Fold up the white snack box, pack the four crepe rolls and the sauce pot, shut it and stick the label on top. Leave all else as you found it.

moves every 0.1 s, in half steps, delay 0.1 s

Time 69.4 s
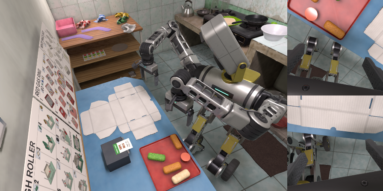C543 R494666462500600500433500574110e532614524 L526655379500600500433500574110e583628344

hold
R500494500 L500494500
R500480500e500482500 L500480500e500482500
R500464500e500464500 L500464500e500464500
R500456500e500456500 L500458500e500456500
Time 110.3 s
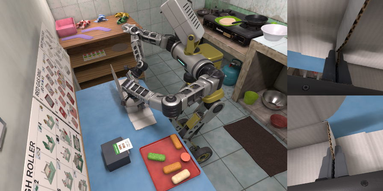C543 R445700487430567473464500593002e472635567 L483702442531594512463500593002e519644386

hold
L500500500
L502482499
L504448500
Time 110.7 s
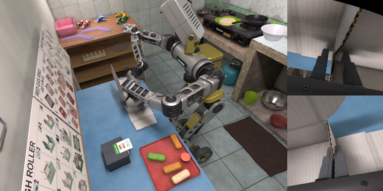C543 R445700487430567473464500593002e472635567 L483701442531594512463500593025e519643386

L505428497
L505432488498500501503
L505456465497500506510
L508484433495500512500
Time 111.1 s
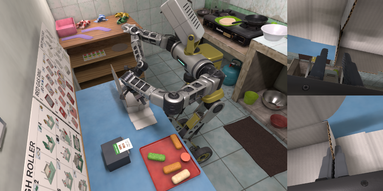C543 R445700487430567473464500593002e472635567 L484687438528595511463500593035e522637383

L509502403494500517512
L510510379491500521500
R499508503499498503500 L510512368490500524512
R499508503497498502500 L511512365489500525500e596500439
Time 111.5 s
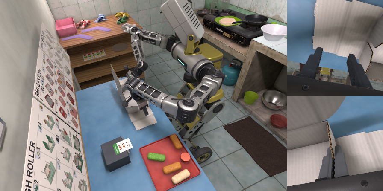C543 R445700487431567472463501593002e472635567 L487689409510599505463499593059e539637369

R499508503494500501500 L509528382491500521506
R499506503494500501500 L505554415493500516500
R499508503496500500500 L502572451496500509500
L501570481498500504500
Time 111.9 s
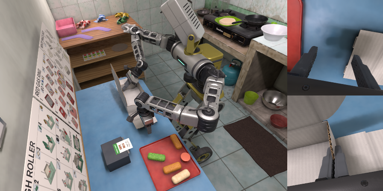C543 R445700487431566470464504593002e473636569 L488701393500600501463499593065e552641361

L498552501
L494524515
L494502517
L494490515
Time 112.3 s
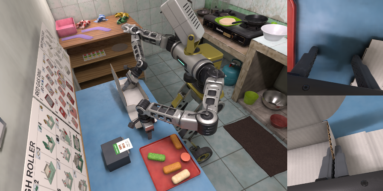C543 R445700488431567471464504593002e473636569 L488706395501600500463501593064e551644362

L493480513
R500506496498496505500 L494472515
R500506496500496504500 L493460520
R499506494500496504500 L490446526
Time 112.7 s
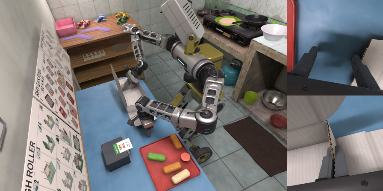C543 R445700488431567473465501594002e473636568 L487700396500600500462500593064e550642362

R500506496500496504500 L485440538506502503500
R500504496500496504500 L478438551515500506500
L475444562524500510500e486484508
L473452570533500514500e493494504
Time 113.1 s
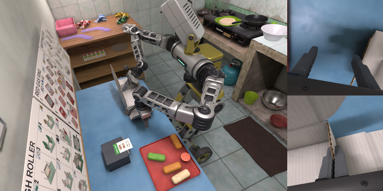C543 R445700488430567474465500593002e472635568 L483687406496599509463490592065e547638364

L470466577538500515500e495504503
L468480578541500516500
L468492578542500518500
L467504580541500516500
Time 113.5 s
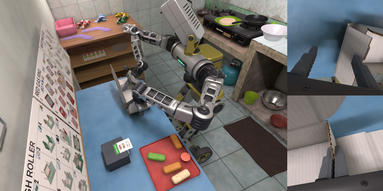C543 R445700487431567473464500593002e472636568 L476682423484591538466459585065e546641364

L468514578537500513500
L470522572535500513500
L476526559524500510497
L485530543
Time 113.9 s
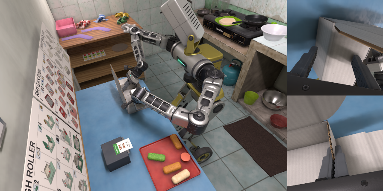C543 R445700487431567473464500593002e472636568 L470686438477577559471437572065e543650366

L490528526486500499494
L494530515461498499500
L498528505446496505496e457446529
L499530503444494511500
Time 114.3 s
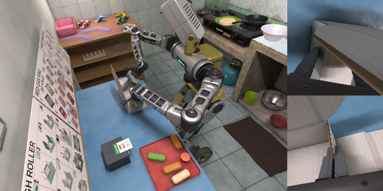C543 R445700487431567473464500593002e472636568 L469692442473590534471459586055e535644371

L500528500451494519497
L502524495460494527500
L503520494467494530490
L504520491467492530500
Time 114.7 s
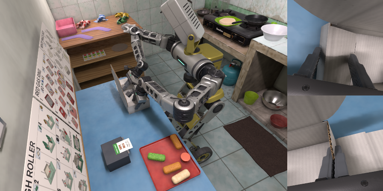C543 R445700487430566473464500593002e472636568 L469696441454588505472480594042e530638375

L504520491467490528490
L503518489469488522488
L504518486475488512490
L507518480480488502500
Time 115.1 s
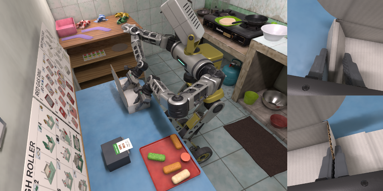C543 R445700487430566473464500593002e472636568 L470699439442580485467494594025e524638381

L508520482486490496503
L506524483
L503520489497498495471
hold
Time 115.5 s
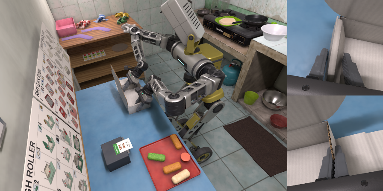C543 R446700487431566472462500593002e472636568 L470701438442579479464498593024e522638383

hold
hold
hold
L500512500
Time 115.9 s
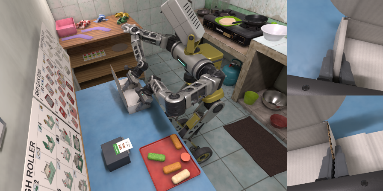C543 R445700487430566472463500593002e472636568 L471701437443579477462500593009e522638383

hold
hold
L500518500501502497508
L497526499
L495528498
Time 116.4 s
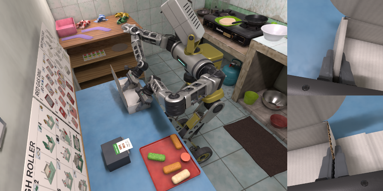C543 R445700487430566472463500593002e472636568 L471702437444579477462500593009e522639383

L495526498
L492526498502502499508
L491528496
L491528496
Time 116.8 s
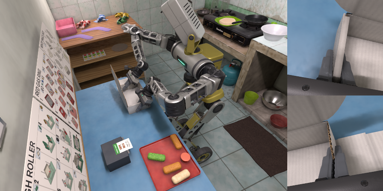C543 R445700487430566472463500593002e472636568 L471703437444580477462500593010e522640383

hold
hold
hold
R496506498501500502523
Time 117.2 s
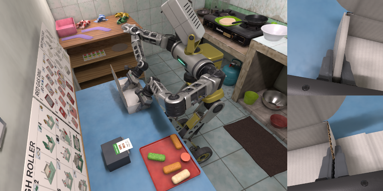C543 R445700487430566473463500593002e472636568 L471703437445580478462500593010e522640383

hold
hold
hold
R496490500
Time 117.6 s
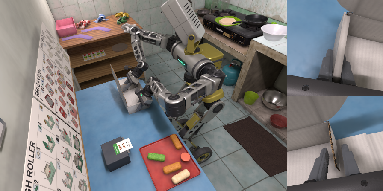C543 R445700487430566473464500593025e472636567 L470703437445580478463500593009e522640383

R496460500
R493436504501500497500e518462520
R492432514502500492503e527456531
R485452538508500482511 L493522495
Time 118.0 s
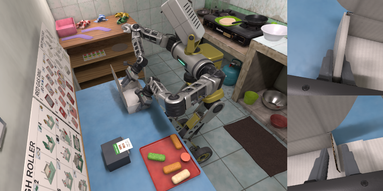C543 R445687490433569474463500593036e476629572 L470703437445580478463499593009e522640383

R476486571515500466500 L495516496
R469508596519500452512 L498510497
R467514608521500444500 L501504497
R471514615524500441511 L502502499
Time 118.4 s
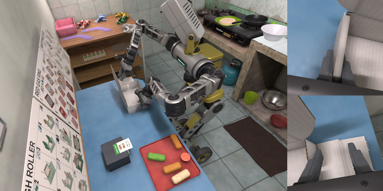C543 R438688511462591486464499593059e485629585 L471703437445580478463499593010e522639383

R472514617524500441500e505500504
R475512606521500447506e492496491 L499504498498500501500
R480508583518500458500e486494483
R488506553512500473500e486494483
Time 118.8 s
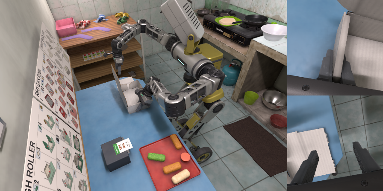C543 R433689530494600497463501593065e485629584 L471703437445580478463500593009e522639383

R495504524507500487500
hold
hold
R500500500
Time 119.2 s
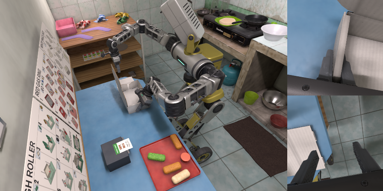C543 R433690533500600500463500593065e484629583 L471703437445580478463500593009e522639383

R503518501 L501504497501500502490
R504548500 L501502497505500504500
R507570501e496532505 L501502497507500505500
R509574500
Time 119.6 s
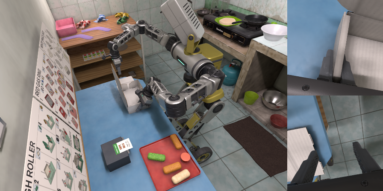C543 R434698533500600500463500593065e484632584 L471703437443580481463496593009e524640381

R509554495
R508524486
R507502484
R503490489
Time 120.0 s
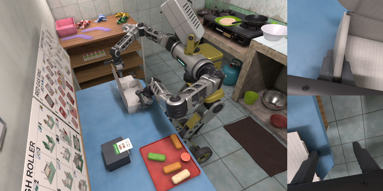C543 R435705531500600500464499593064e483635583 L471703437443580481463496593009e524640381

R503482489
R505472488 L498504501498500501500
R506460483 L497504502497500502500
R509448474 L497502502497500502500
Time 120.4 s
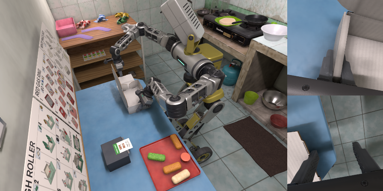C543 R436698529500600500464500593064e483633583 L471703436444580479463499593009e523640382

R513440463495500498500 L497502502498500501500
R520438450485500494500 L497504502498502501500
R526444440476500490500e499484494 L497502502
R528454431467500486500e500488496
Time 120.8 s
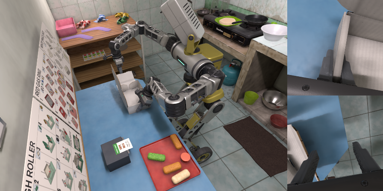C543 R440687520503600491464510593065e483630582 L471703437445581478463500593009e523639382

R528466424462500485500
R529480421459500484500
R531494421458500482500
R531504421459500484500 L498502501498500504500
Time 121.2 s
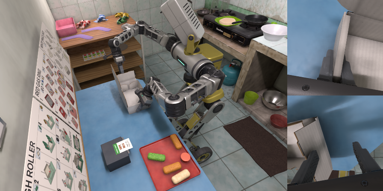C543 R447682501516589458467545583065e482632581 L471703437445581478463500593009e523639382

R530514423462500485500
R529522429467500486500
R524526441477500492497e489512488
R517526456
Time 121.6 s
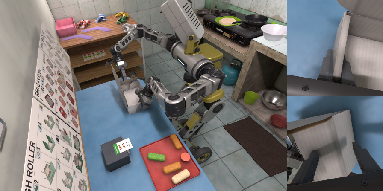C543 R452686488523578442471563573065e480636580 L471703437445580478463500593009e523639382

R510526474509500508495
R505530488531500526500
R502528495536502539495
R501530497531506547500
